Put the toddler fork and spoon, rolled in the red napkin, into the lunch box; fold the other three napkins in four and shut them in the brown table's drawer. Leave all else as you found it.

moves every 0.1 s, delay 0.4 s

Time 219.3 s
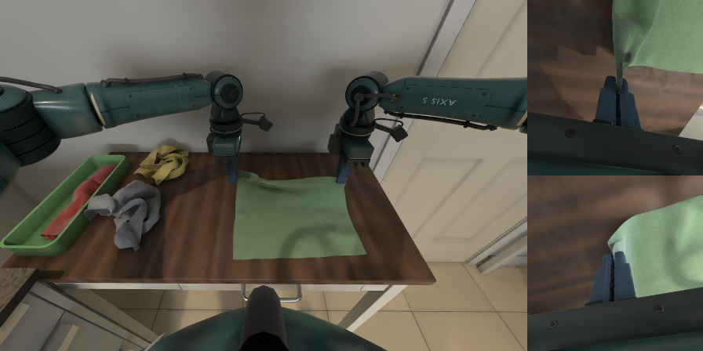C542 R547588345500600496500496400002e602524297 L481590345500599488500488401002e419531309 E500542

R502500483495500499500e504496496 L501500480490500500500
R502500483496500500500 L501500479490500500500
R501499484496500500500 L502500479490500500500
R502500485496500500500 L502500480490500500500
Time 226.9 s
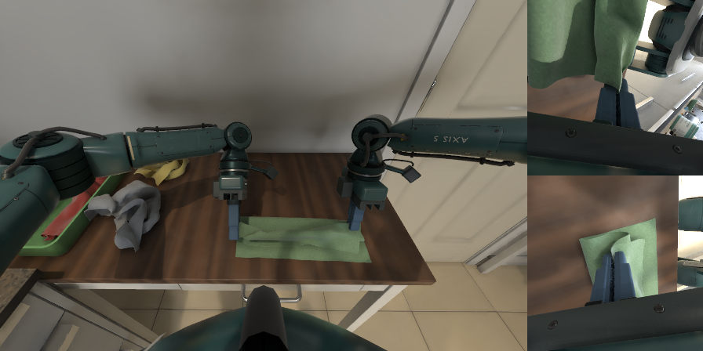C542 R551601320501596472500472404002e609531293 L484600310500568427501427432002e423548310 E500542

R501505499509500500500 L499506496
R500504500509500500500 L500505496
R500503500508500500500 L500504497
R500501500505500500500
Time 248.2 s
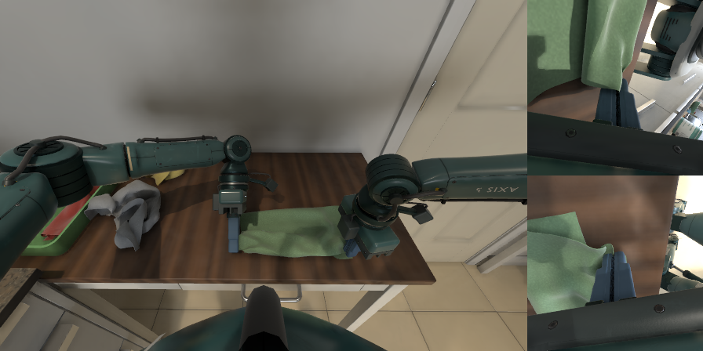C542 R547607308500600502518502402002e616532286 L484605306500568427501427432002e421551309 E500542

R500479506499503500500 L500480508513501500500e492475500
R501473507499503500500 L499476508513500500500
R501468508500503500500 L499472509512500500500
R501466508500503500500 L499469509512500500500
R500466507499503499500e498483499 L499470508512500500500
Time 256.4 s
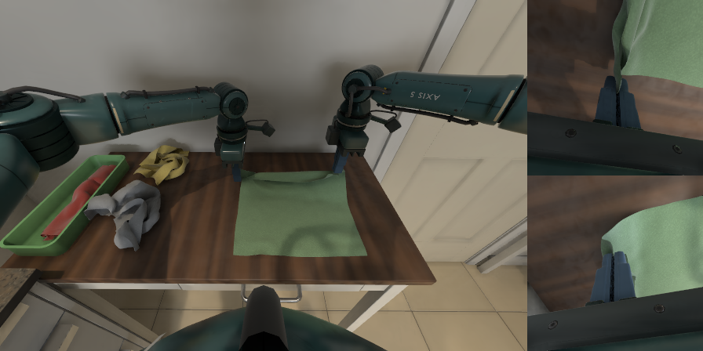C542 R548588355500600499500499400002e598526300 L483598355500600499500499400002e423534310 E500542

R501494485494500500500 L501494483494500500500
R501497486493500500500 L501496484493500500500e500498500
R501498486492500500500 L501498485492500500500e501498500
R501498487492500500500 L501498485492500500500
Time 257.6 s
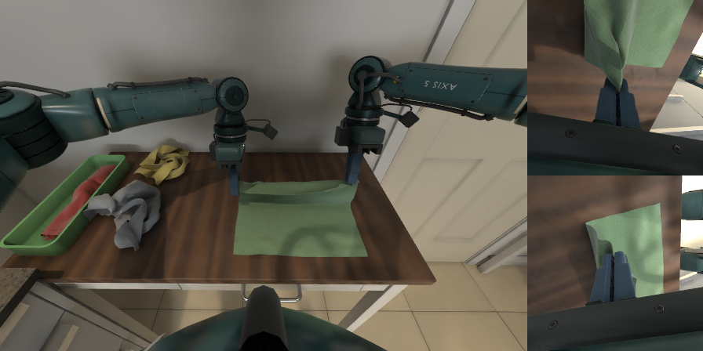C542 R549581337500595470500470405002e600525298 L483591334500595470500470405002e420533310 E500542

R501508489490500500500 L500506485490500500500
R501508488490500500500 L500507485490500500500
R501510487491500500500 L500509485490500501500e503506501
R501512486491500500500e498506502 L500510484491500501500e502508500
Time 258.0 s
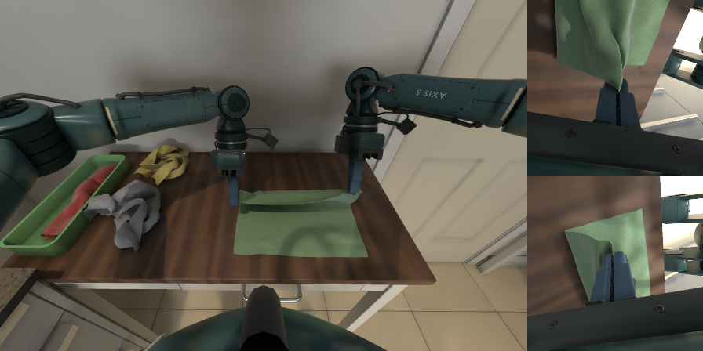C542 R550584332500590456500456410002e599527299 L484593328500590456500456410002e421536310 E500542

R501513486491500500500 L501511484491500500500e501512500
R500512486491500500500 L500512484491500500500e500514499
R500511488491500500500 L500510486491500500500e502511500
R501508491491500500500 L500507489491500500500
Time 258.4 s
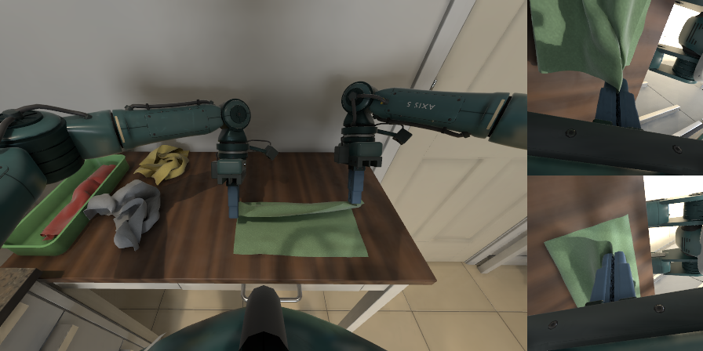C542 R550588326500583444500444417002e598531300 L484596321499582443500443418002e422540310 E500542

R501505494 L500504493
hold
hold
hold
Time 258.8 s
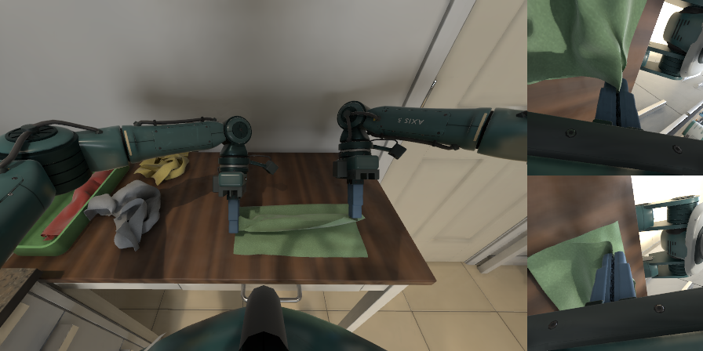C542 R550593321500574433500433426002e597534301 L484600315499574433500433426002e422545310 E500542

R500502498499500500500 L500501499499500500500
R500504495498500500500 L500502496498500500500
R500507493498500499500 L500504494498500499500
R500509492498500499500 L500504493498499499500
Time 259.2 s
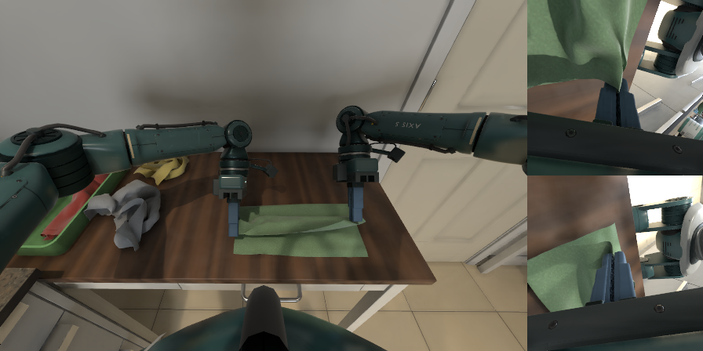C542 R550594320500572431500431428002e597536302 L484601313499572431500431428002e423547310 E500542

R500509492498500500500 L500504493
R500508493 L499504493498500500500
R500508493499500500500 L499504494
R500509494 L500504495
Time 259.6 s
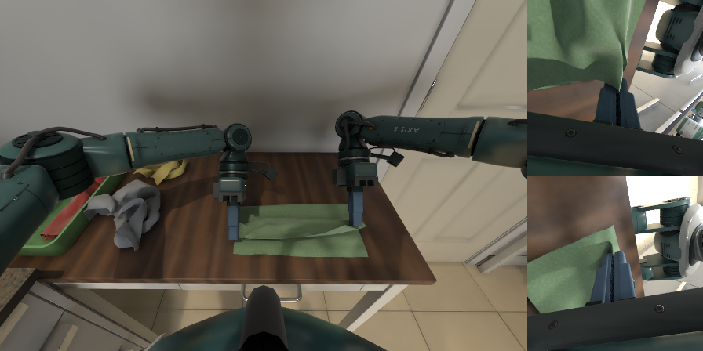C542 R550596317500571429500429429002e597537302 L484602312500571429500429429002e422548310 E500542

R500509495 L500504496
R500508496 L500504496
R500507496 L500503497
R500505497 L500502498
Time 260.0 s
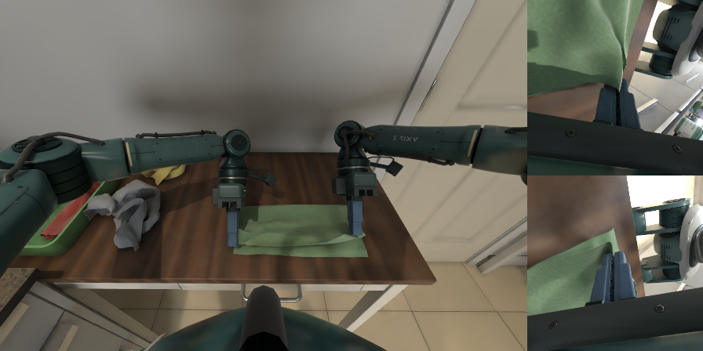C542 R550600314500569428500428431002e598539301 L484604309500569428500428431002e421549309 E500542

R500503498
hold
hold
hold
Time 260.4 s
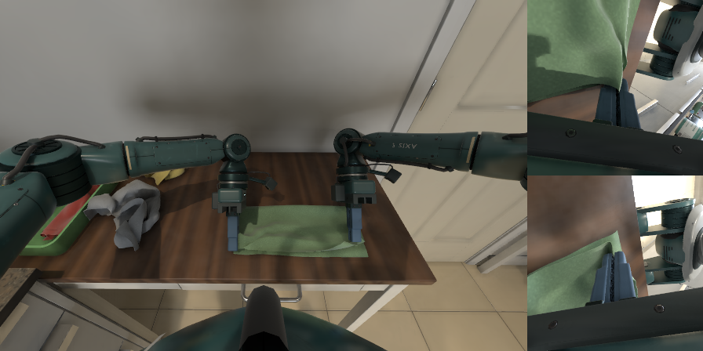C542 R550603312500569428500428431002e599541301 L484605307500569428500428431002e421550309 E500542

R500499500500500500510 L500499500500500500510
R501499499500500500509 L500499500500500500509
R501498498 L500499499
R500498497500500500503 L500500500501500500503
R500498497 L500500500
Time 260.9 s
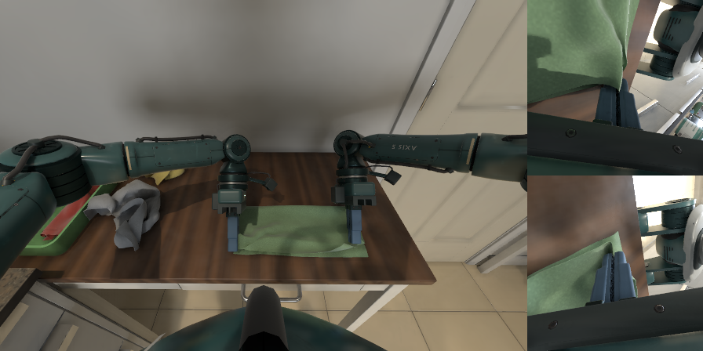C542 R550604312500569428500428431002e599541301 L484606307500569428500428431002e421550309 E500542

R501498498 L499500500
R503496501 L496499500500500501500
R505494502 L492499500
R507493503 L489499500
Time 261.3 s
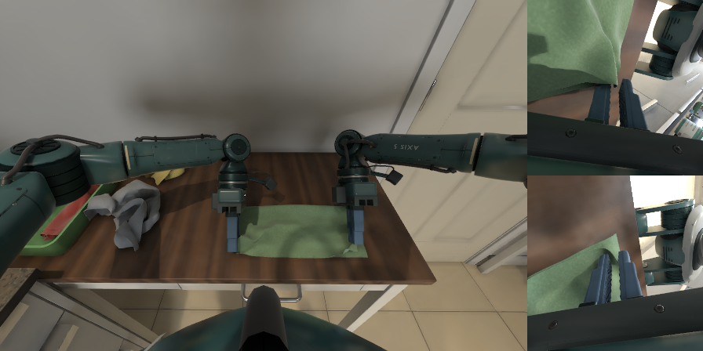C542 R550603311500569428500428431014e600541300 L484605307500569428500428431013e420550309 E500542

R508492503 L487498500
R508490504 L486498500
R508490504501500501505 L486498500501500500505
R509490504506499501500 L488495503505500500500e487488496
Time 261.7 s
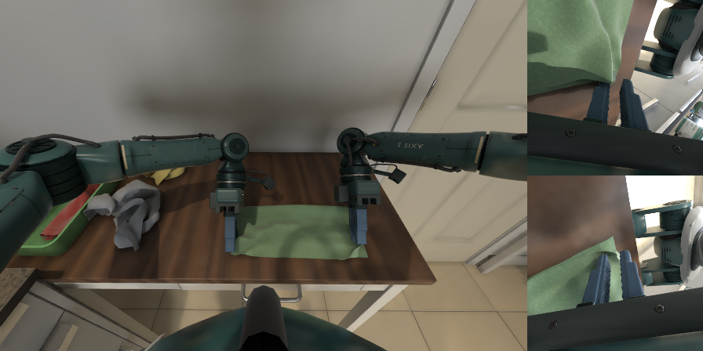C542 R552601311500569428500428431014e601540299 L482604307500570428500428430013e419550309 E500542

R509489504511499500505 L490490506509500500504e487485496
R510488505514500499500 L490485509511500500500e486484495
R510487506514500500504 L489483511512500500504e487482495
R510486506513500500500 L489480512512500500500
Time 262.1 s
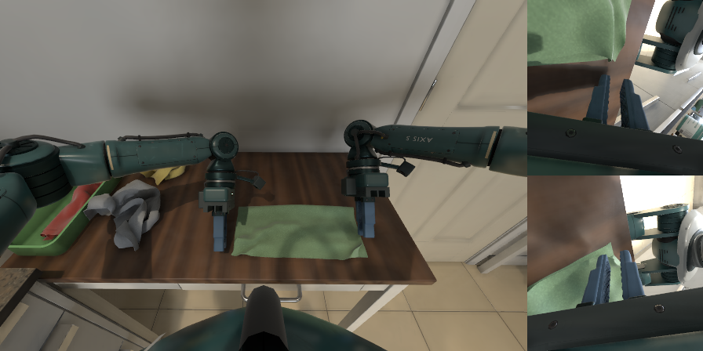C542 R555597313500570428500428430018e603538298 L476604307500570429500429430018e414549307 E500542

R510485506513500500504 L490478513512500500505
R510485506514500500500 L490477513512500500500
R510486506514500500505 L491477513512500500504
R509487505513500500500 L492479512511500500500
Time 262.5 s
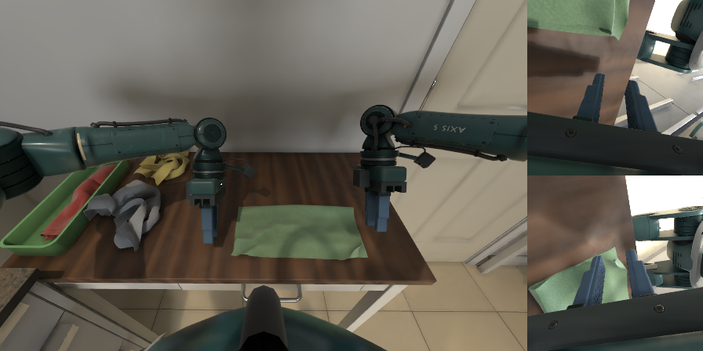C542 R559592315500582443501443418027e609533292 L471598311500580441500441420026e408542305 E500542

R507488505513500500504 L492482512511500500505
R506491505514500500500e511492483 L494485511512500500500
R505493504513500500500e510494484 L496489508511500501500
R503496502507500500500 L497494504506500501500
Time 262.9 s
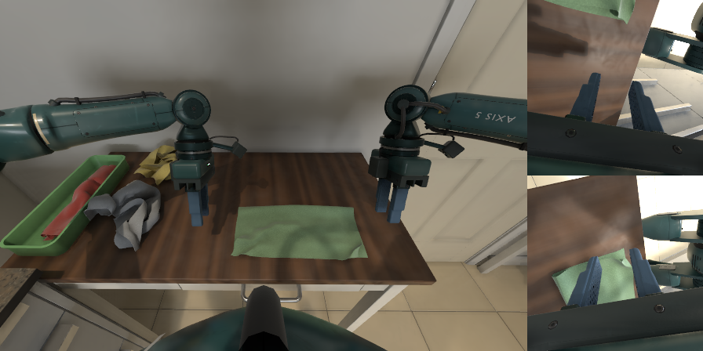C542 R564586318500592461500461408036e616529285 L467588316500590456500456410035e402535302 E500542

R501499501502500500500
hold
hold
R497501500501493501500
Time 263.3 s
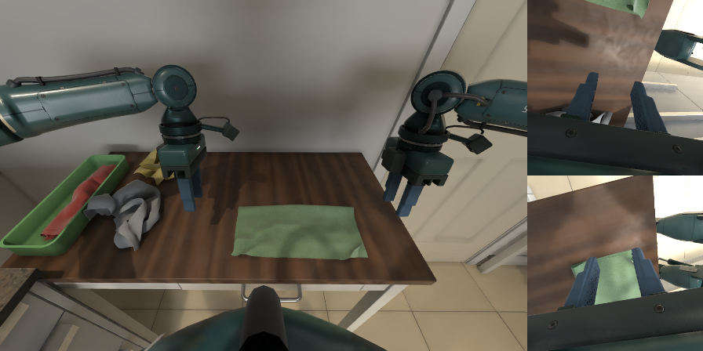C542 R567581320500598481500481402040e621526278 L464581321500596473500473404040e399530299 E500542

R494501501501487501503
R492502501501485501500
R490502501502485502504
R489502501502484502500
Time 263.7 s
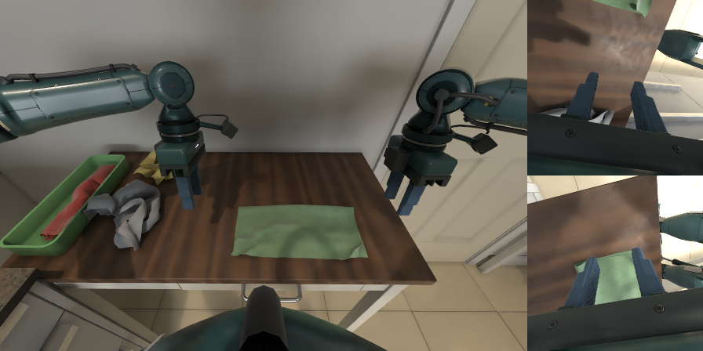C542 R567581320500598483500483402040e621526277 L464581321500597474500474403040e399529299 E500542

R487502501502484502500
R485503501502485501500
R485503501502485501503
R484503501502485502500
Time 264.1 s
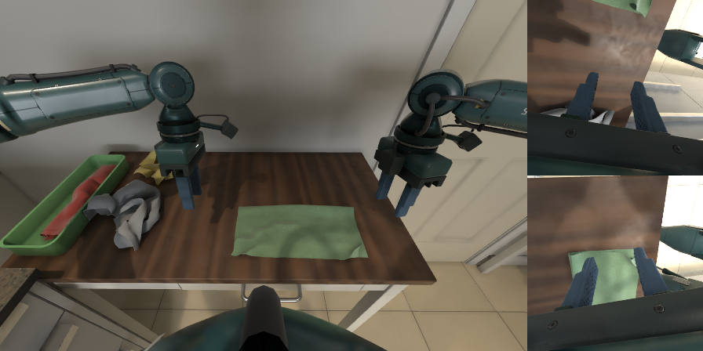C542 R564582320502599485522485403045e620526279 L464581321500597474500474403040e399529299 E500542

R483503501501485502500
R482504501501484501500
R481504502502484501503e490497511
R481504501502485502500e490497510
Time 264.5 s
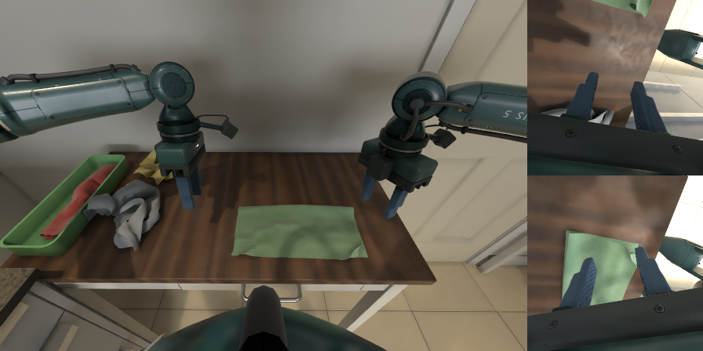C542 R557583321503599489544488411048e617526283 L464581321500597474500474403040e399529299 E500542

R481504501502485502500
R481504501502485502500
R480504501502485502503
R481505501502485501500
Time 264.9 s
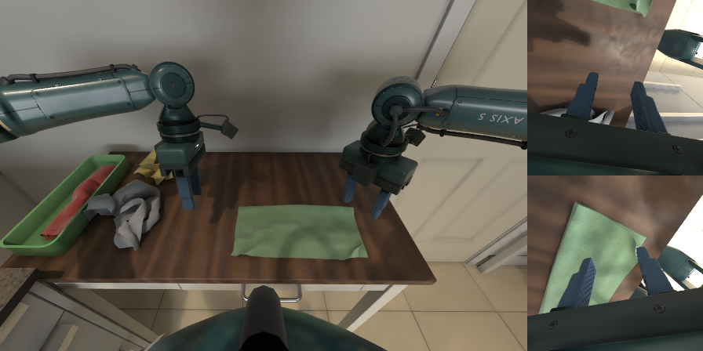C542 R550585321503600492564491424051e612526288 L464581321500597474500474403040e399529299 E500542

R481505501502484501500
R481505502502484502500
R482505502501485502500
R483506501501485502500
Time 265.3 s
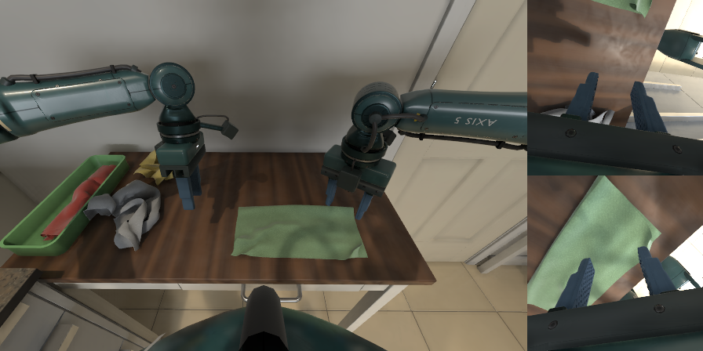C542 R541587322502600495580495441054e608526293 L464581321500597474500474403040e399529299 E500542

R483507501502485502503
R484511500502486501500
R485516500501488500500
R485521501500489500500e485508510
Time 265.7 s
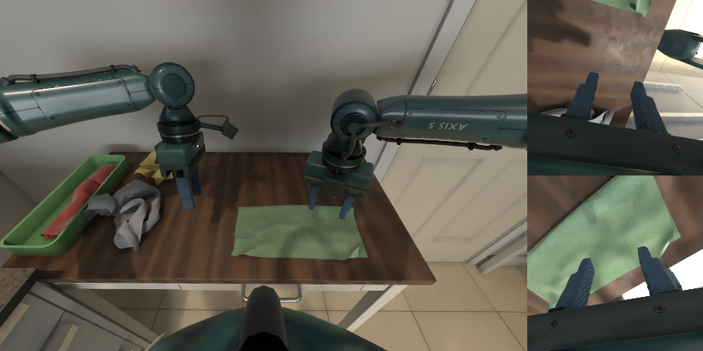C542 R533589322501600498592498461054e602528297 L464581321500597474500474403040e399529299 E500542

R485523501500489500500e486507509
R487520500500489500500
R490515499500490500500
R494509500500493501500
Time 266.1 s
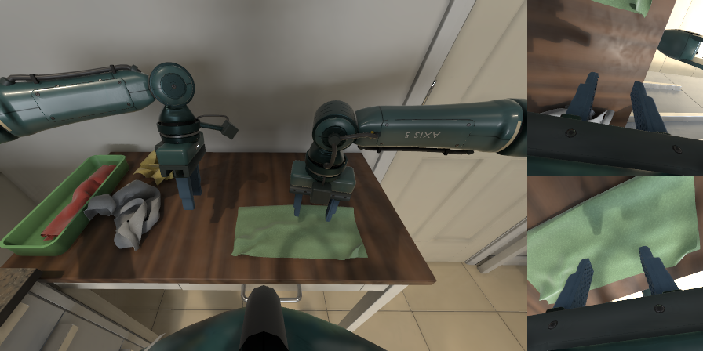C542 R526594322500600500598500482057e597530301 L464581321500597474500474403040e399529299 E500542

hold
hold
hold
R501502500
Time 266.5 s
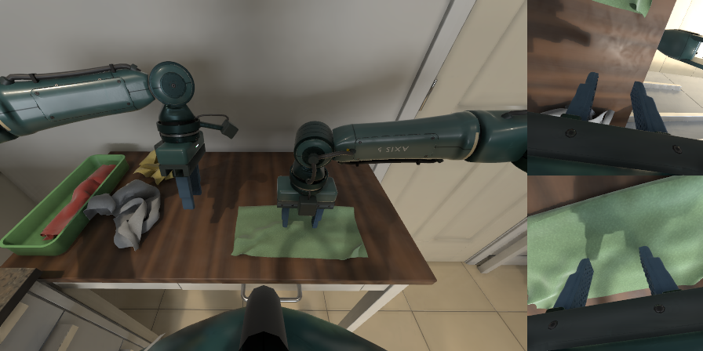C542 R520602323500600500600500498057e591533305 L464581321500597474500474403040e399529299 E500542

R501505500
R501507500
R501507500500501499500
R500504500
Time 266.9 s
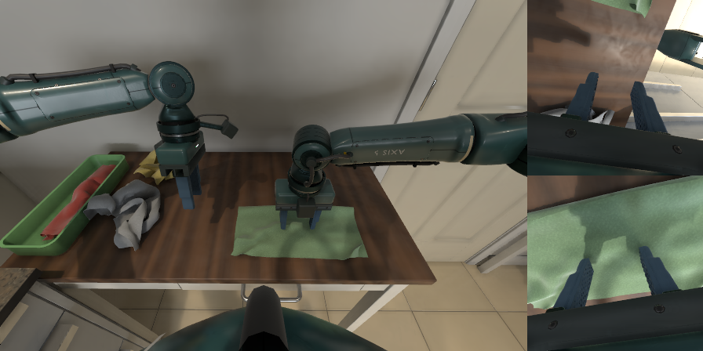C542 R519603323500600500600500500057e591534305 L464581321500597474500474403040e399529299 E500542

R500501500500500500500
hold
hold
hold
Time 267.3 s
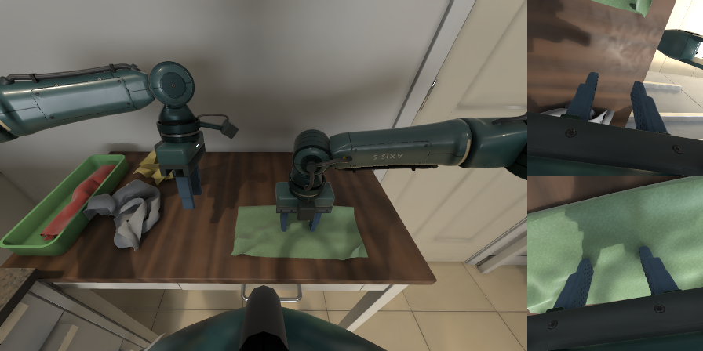C542 R520606323500600500600500500057e591535305 L464581321500597474500474403040e399529299 E500542

R500501500
R500503500
R500504500
R500504500
R500505500
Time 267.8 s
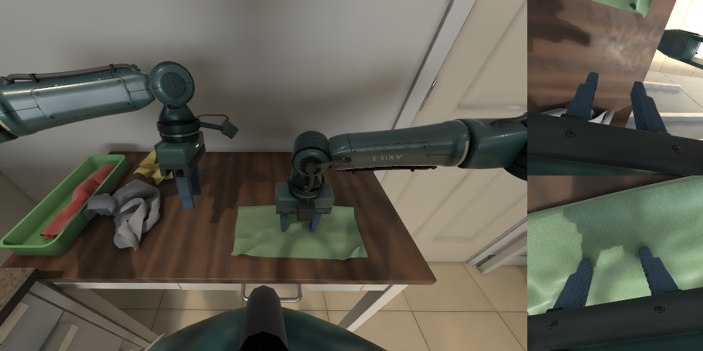C542 R520606323500600500600500500057e591535305 L464581321500597474500474403040e399529299 E500542

hold
hold
R500504500
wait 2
R500504500500500500497
hold
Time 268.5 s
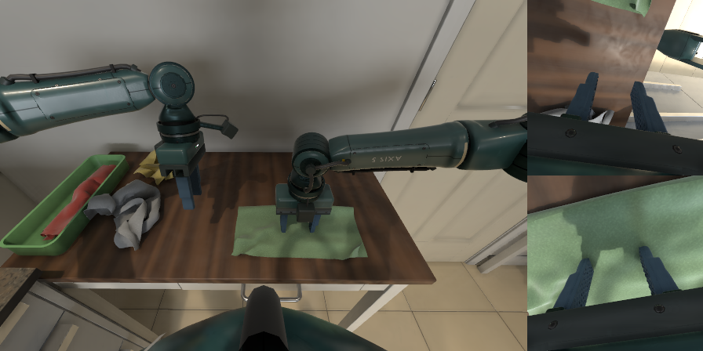C542 R520606323500600500600500500056e591536305 L464581321500597474500474403040e399529299 E500542

hold
R500504500499500500497
R500504500499500500494
R500504499500500500500
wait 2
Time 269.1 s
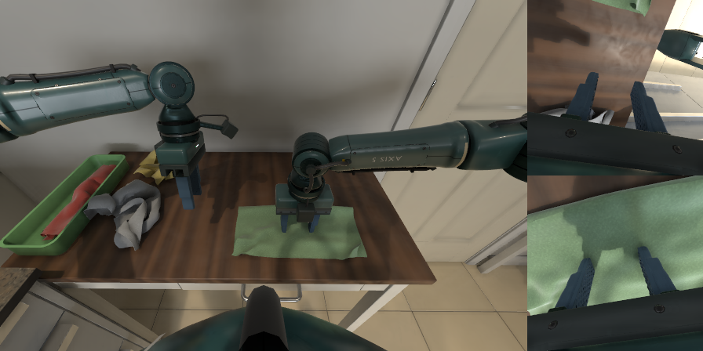C542 R520606323500600500600500500051e591536305 L464581321500597474500474403040e399529299 E500542

R501504499499500500495
hold
hold
hold
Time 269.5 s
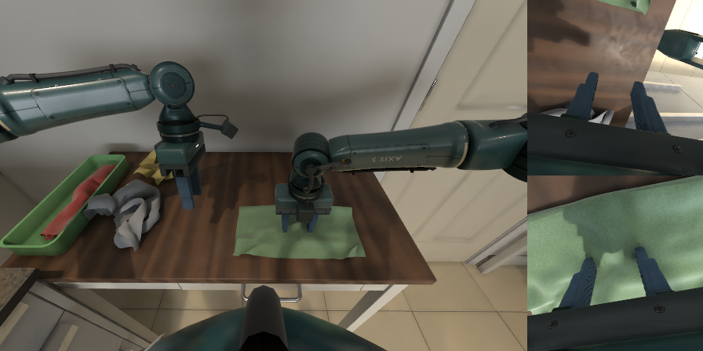C542 R520606323500600501600500500048e591536305 L464581321500597474500474403040e399529299 E500542

R501504500500500500495
hold
hold
hold
R500504499499500500495
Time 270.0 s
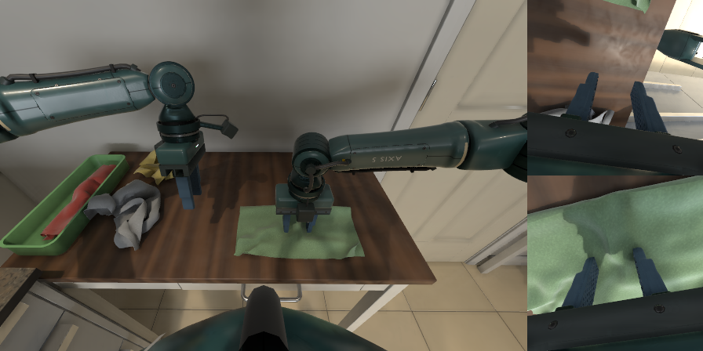C542 R520606323500600500600500500043e591536305 L464581321500597474500474403040e399529299 E500542

hold
hold
hold
R500504500500500500495
